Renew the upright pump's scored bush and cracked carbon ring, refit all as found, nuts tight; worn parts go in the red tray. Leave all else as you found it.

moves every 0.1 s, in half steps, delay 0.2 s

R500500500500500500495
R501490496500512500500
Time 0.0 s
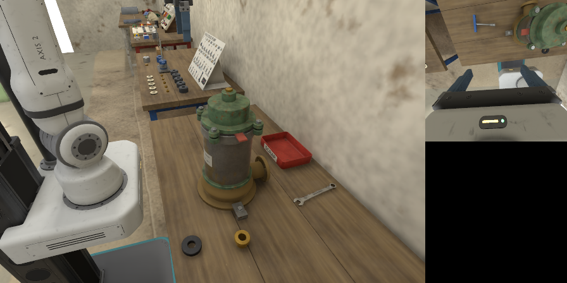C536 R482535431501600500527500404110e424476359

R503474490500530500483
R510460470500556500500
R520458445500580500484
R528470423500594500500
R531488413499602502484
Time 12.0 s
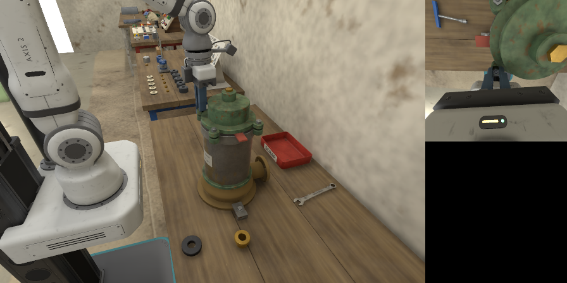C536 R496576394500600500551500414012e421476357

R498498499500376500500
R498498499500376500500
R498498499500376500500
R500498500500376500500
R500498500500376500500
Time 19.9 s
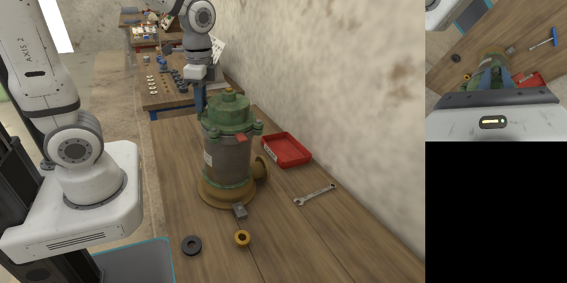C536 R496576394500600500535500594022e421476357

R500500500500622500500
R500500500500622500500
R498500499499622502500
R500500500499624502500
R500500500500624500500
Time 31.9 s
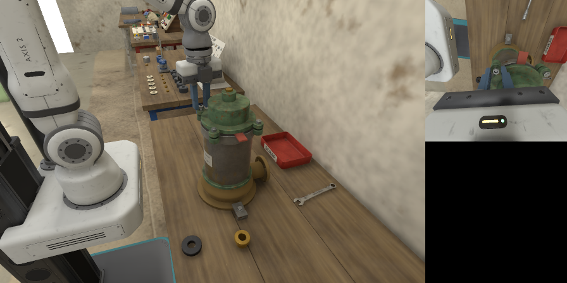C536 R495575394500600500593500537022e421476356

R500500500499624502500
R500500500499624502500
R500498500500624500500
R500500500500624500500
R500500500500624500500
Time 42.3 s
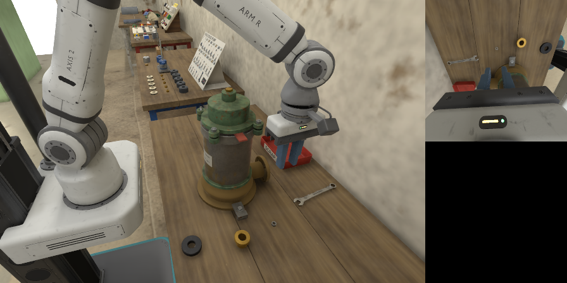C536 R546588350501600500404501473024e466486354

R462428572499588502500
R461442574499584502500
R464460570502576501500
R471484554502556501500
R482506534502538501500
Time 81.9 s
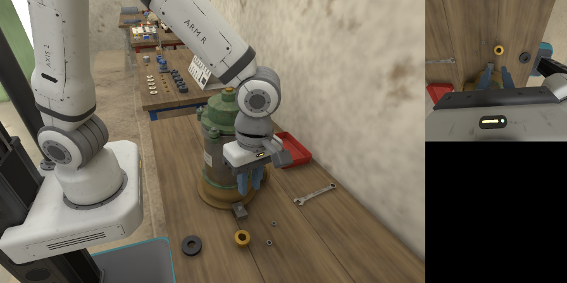C536 R523596337501600500407501464024e450480351

R453420562502612501500
R456426570502612501500
R463438578500608503500
R470454578500598503500
R480482563500578500500
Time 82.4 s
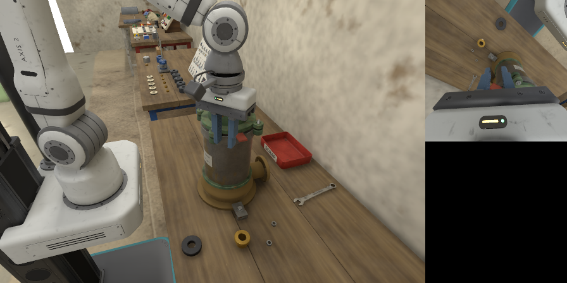C536 R509573351501600500420500561024e425476357

R490508543500554500500
R497528520502528501500
R501536508502510501500
R500534500
R500530500500500500476
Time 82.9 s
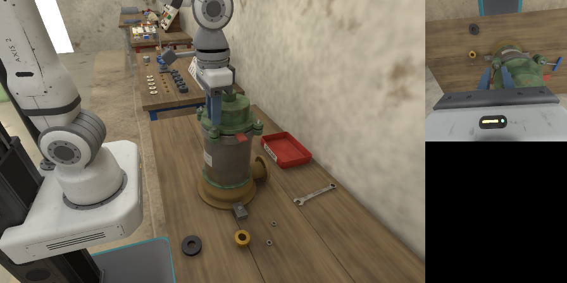C536 R505570365500600500470500595024e419476357

R500518500
hold
hold
hold
hold
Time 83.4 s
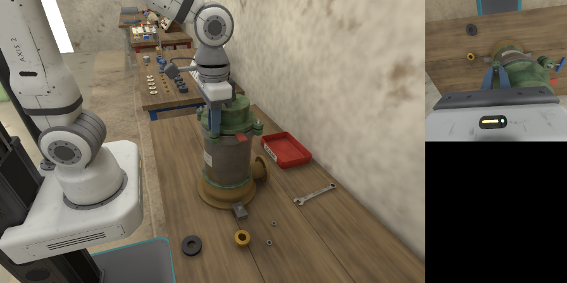C536 R505576365500600500470500596012e422476357

R500500500501450498500
R500500500501400498500
R500500500500378500500
R500500500500376500500
R500500500501376498500
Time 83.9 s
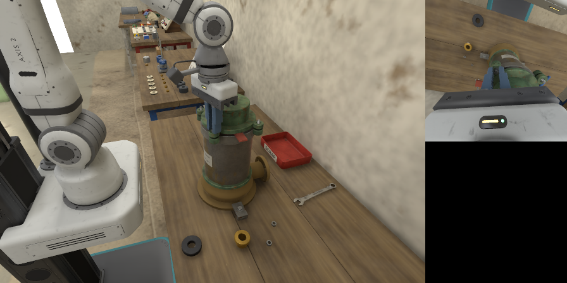C536 R505576365500600500432500573012e422476357

R500500500501376498500
R500500500501376498500
R500500500500376500500
R500500500500376500500
R500500500501374498500
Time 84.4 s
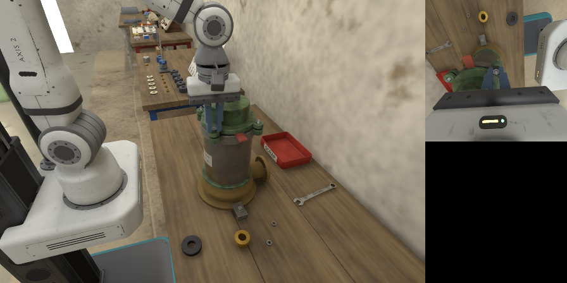C536 R505576365500600500405500470012e422476357

R500500500501374498500
R500500500501376498500
R500500500500376497500
R500500500500376497500
R500500500500376500500
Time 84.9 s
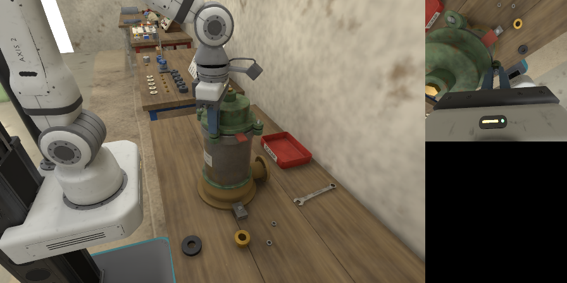C536 R505576365500600500486500401012e422476357

R500498500500376500500
R500498500500376500500
R500498500501376498500
R500498500501376498500
R500498500501376498500
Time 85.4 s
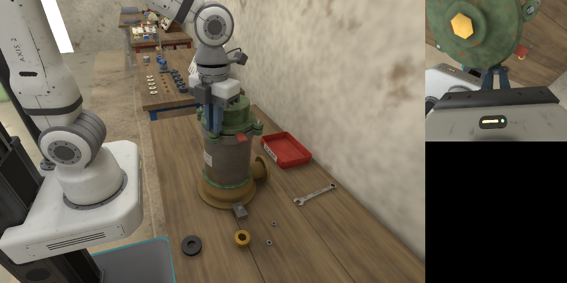C536 R505576365500600500583500444012e422476357

R500498500501376498500
R500498500501376498500
R500498500500374497500
R500498500500374497500
R500498500501376498500
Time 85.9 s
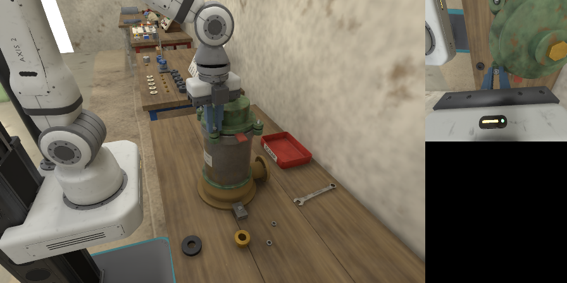C536 R505576365500600500587500550012e422476357

R500498500501384498510
R500500500500426500500
R500500500500472500500
hold
hold
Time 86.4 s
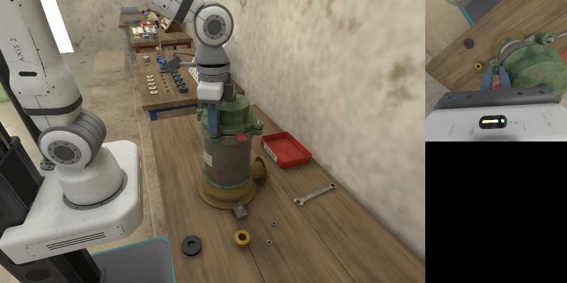C536 R505576365500600500515500599019e422476357

R500498500500500500500
hold
R500500500
hold
R498500499500508500500
R500500500500548500500
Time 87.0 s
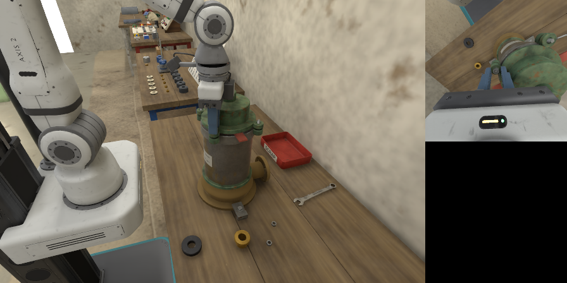C536 R505576365500600500515500599022e422476357

R500500500500592500500
R500500500500616500500
R500500500500622500500
R500500500500622500500
R500500500499622502500
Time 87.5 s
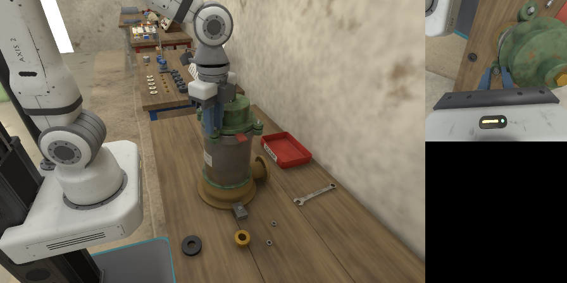C536 R505576365500600500572500569022e422476357

R500500500500622503500
R500500500502622501500
R500500500500622500500
R500498500499622502500
R500500500499622502500
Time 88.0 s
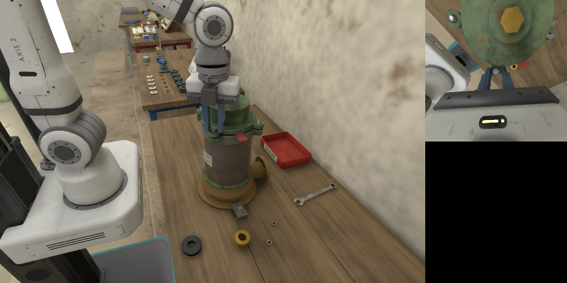C536 R505576365500600501594500467022e422476357

R500500500500622500500
R500500500500620500500
R500498500500620500500
R500500500500622503500
R500500500502622501500
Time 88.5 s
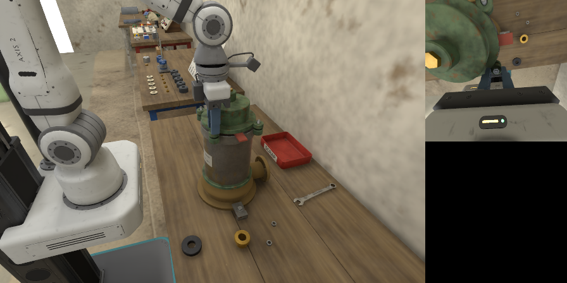C536 R505576365501600500514500401022e422476357

R500500500500622500500
R500500500499622502500
R500500500499622502500
R500500500500622500500
R500500500500622500500
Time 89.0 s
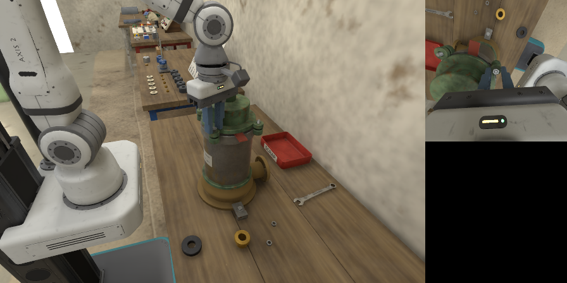C536 R505576365500600500418500443022e422476357

R500498500500622500500
R500500500500620500500
R500500500500612500478
R500500500500574500500
hold
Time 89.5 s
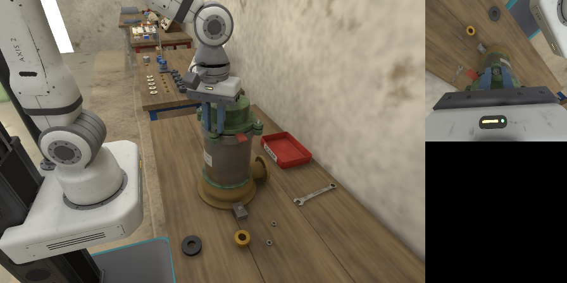C536 R505576365500600500411500546022e422476357

hold
R498498499500500500500
hold
R498498499500492500500
R498498499500450500500
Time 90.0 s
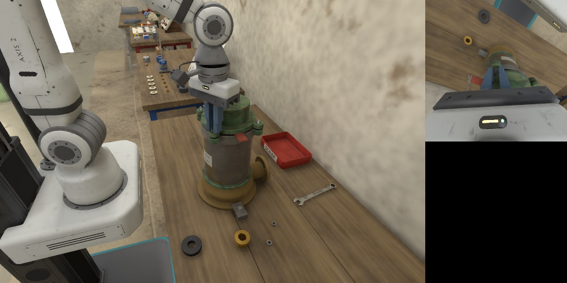C536 R505576365500600500424500565012e422476357

R500498500500404500500
R500498500500380500500
R500498500500376500500
R500498500501376498500
R500498500501376498500
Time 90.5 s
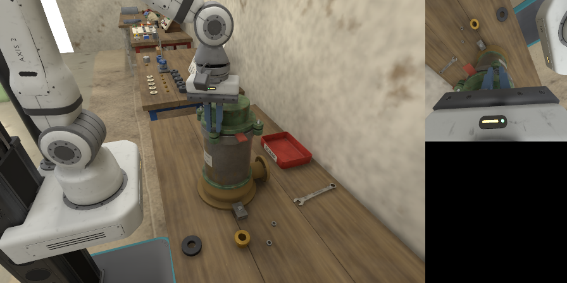C536 R505576365500600500400500503012e422476357

R500498500501378498500
R500498500501378498500
R500498500501376498500
R500498500501376498500
R500498500500376497500
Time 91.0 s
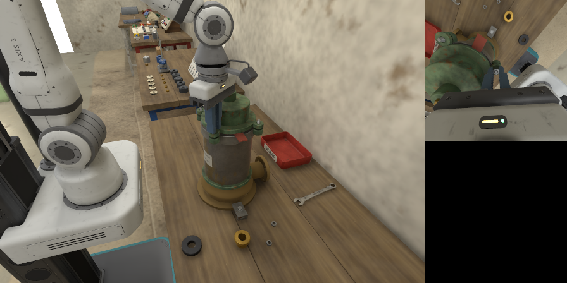C536 R505576365500600500453500412012e422476357

R500498500500376497500
R500498500500376500500
R500498500500376500500
R500498500500376500500
R500498500501376498500
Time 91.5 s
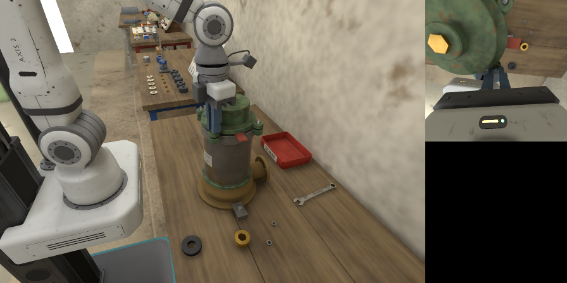C536 R505576365500600500559500419012e422476357

R500498500501376498500
R500498500501378498500
R500498500501378498500
R500498500501376498500
R500498500501376498500
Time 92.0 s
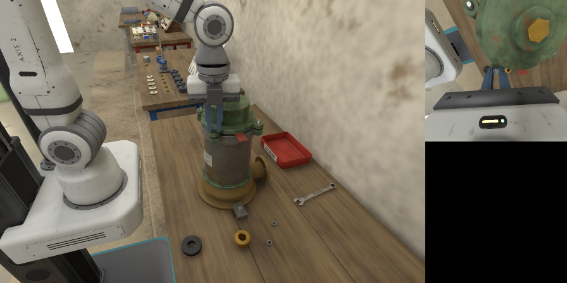C536 R505576365500600500599500517012e422476357

R500498500500376497500
R500498500501376498500
R500498500501384498510
R500498500500426500500
hold
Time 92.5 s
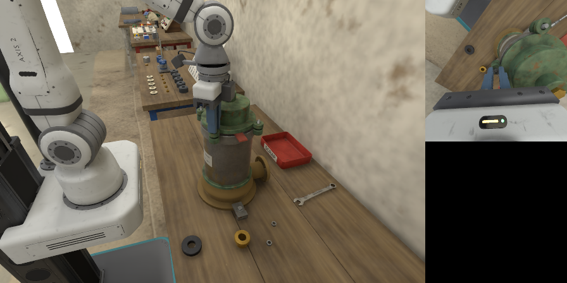C536 R505576365500600500528500596012e422476357

R500498500500496500500
hold
hold
R498500499500548500500
R498500499500596500500
R500500500500620500500
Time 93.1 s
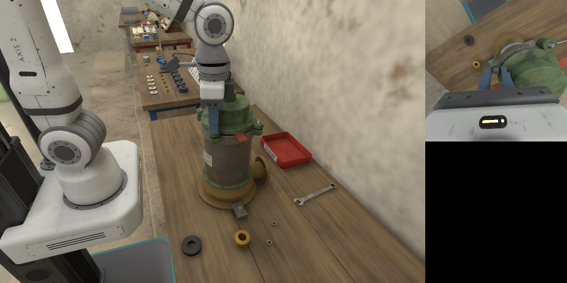C536 R505576365500600500507500600022e422476357

R500500500500622500500
R499500502499622502500
R499500502499620502500
R500500500500620500500
R500500500500622500500
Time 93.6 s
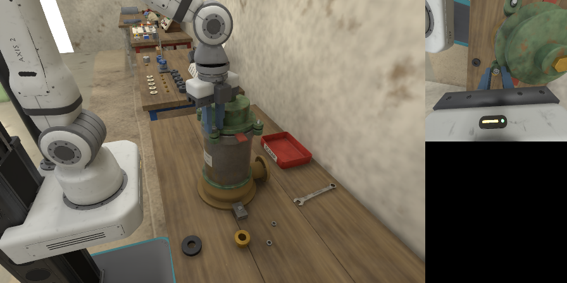C536 R504576365500600500587500549022e422476357

R500500500500622500500
R500500500500622503500
R500500500502620501500
R500498500500620500500
R500500500499622502500
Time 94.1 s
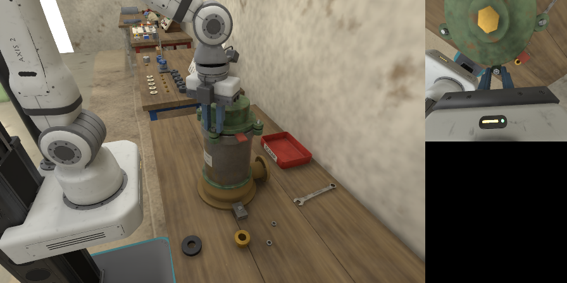C536 R505576365500600500584500445022e422476357

R500500500499622502500
R501500498500622500500
R500498500500620500500
R500500500502620501500
R500500500502622501500
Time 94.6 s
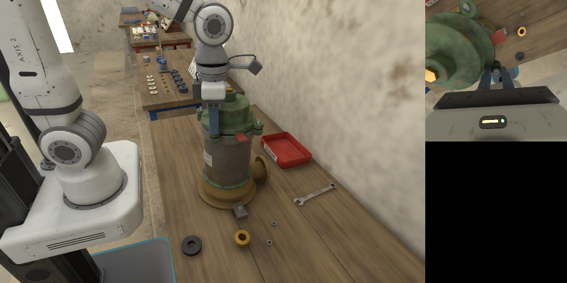C536 R505576365500600500490500400022e422476357

R500500500499622502500
R500500500499620502500
R500500500500620500500
R500500500500622500500
R498498499500622500500
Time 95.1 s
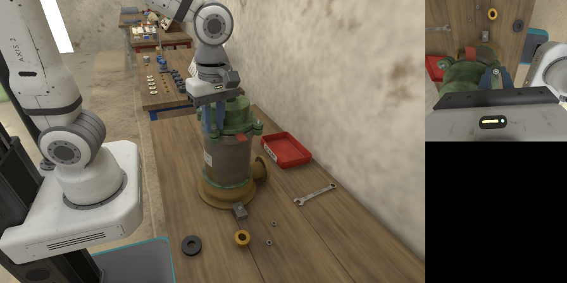C536 R505576365500600500407500463022e422476357

R500500500500614500478
R500500500500572500500
R500500500500528500500
hold
hold
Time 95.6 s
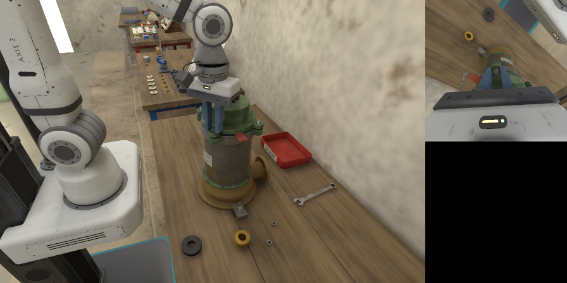C536 R504576365500600500416500555014e421476357

hold
R499500502500492500500
R499500502500452500500
R499500502500406500500
R499500502500382500500
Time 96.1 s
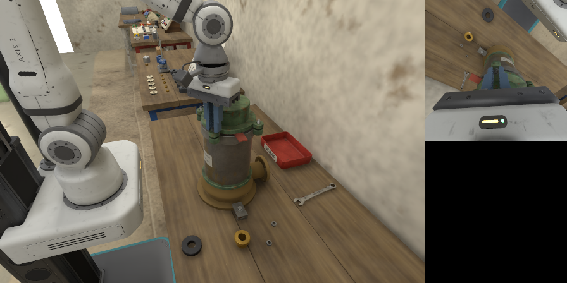C536 R505576365500600500415500552012e421476357

R499500502500378500500
R499500502500378500500
R499500502500378500500
R499500502500378500500
R499500502501378498500
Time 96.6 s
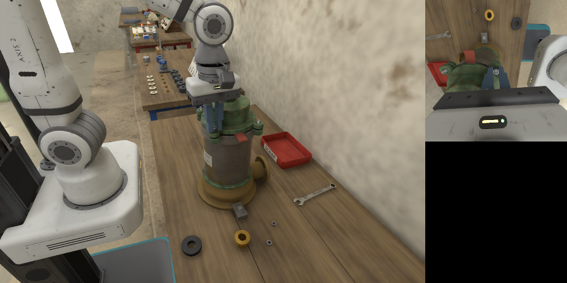C536 R505576365500600500412500453012e422476357

R497500500501376498500
R497500500500376500500
R497500500500378500500
R497500500500378500500
R497500500500378500500
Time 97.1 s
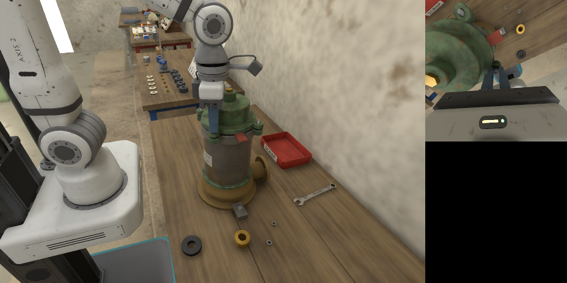C536 R505576365501600500502500400012e421476357

R497500500500378500500
R498500499500378500500
R498500499500378500500
R498500499500378500500
R498500499500378500500
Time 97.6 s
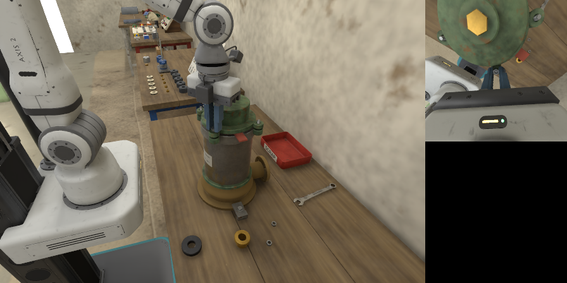C536 R505576365500600500590500456012e422476357

R498500499501380498500
R498500499501380498500
R498498499500378500500
R498498499498378499500
R500498500501380498500
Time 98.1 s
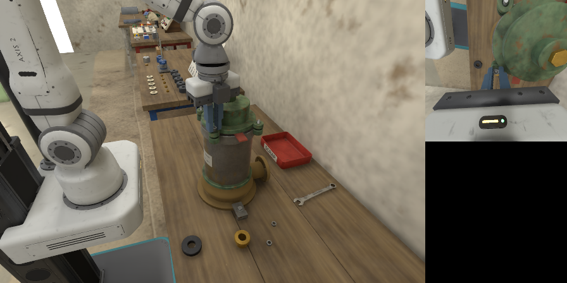C536 R505576365500600500581500559012e422476357

R500498500501388498510
R500500500500426500500
hold
hold
hold
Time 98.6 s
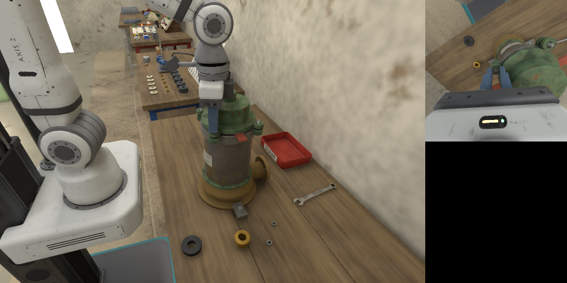C536 R505576365500600500507500600021e422476357

hold
R500498500500548500500
R500498500500598500500
R500500500500620500500
R500500500500620500500
R500500500499622502500
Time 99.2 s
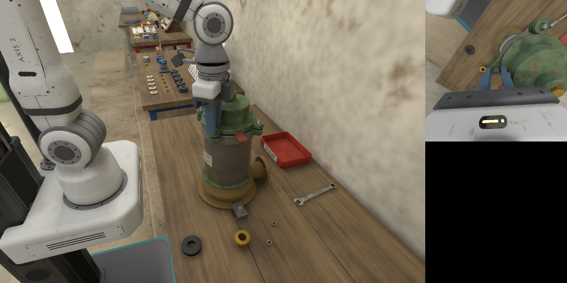C536 R505575365500600500549500587022e422476357

R500500500499622502500
R501500498500622500500
R500500500500622500500
R500500500500622500500
R500500500500620503500
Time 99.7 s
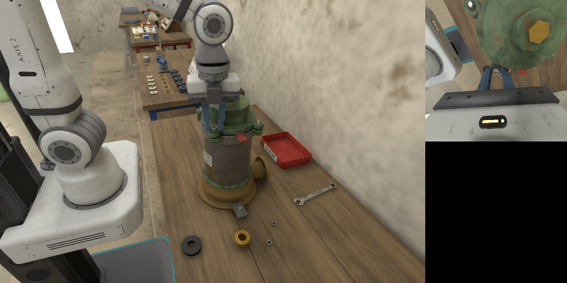C536 R505576365501600500600499497022e421476357

R500500500502620501500
R500500500500622500500
R500500500499622502500
R500498500499622502500
R500500500500622500500
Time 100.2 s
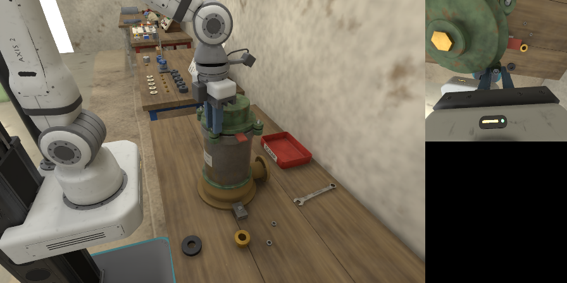C536 R505576365501600500543500410022e421476357

R500500500500622500500
R500500500502622501500
R500500500502622501500
R498500499500622500500
R500498500499622502500
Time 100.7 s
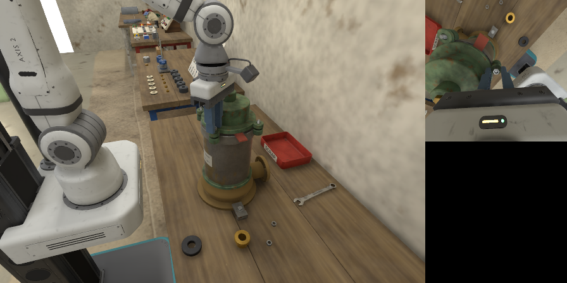C536 R505576365500600500439500421022e422476357

R500498500499620502500
R500500500500620500500
R500500500500622500500
R500500500500614500478
R500500500500574500500
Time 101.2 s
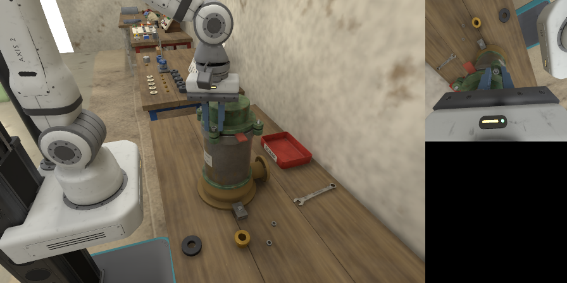C536 R505576365500600500402500518022e421476357

hold
hold
R500500500
hold
R500500500500492500500
